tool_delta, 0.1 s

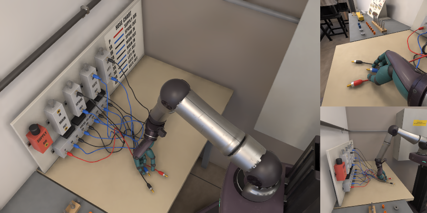R -56 1266 599, 26 79 -56, -91 0 -42, 14, tips 16 26 125, 15 66 125, 7 43 74, -10 40 66, -21 39 59. Base. Camera 1280, 0 80 59, 100 0 0

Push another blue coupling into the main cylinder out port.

R495504497506499493501t497501500i500501501m499500500r500500500l500500500
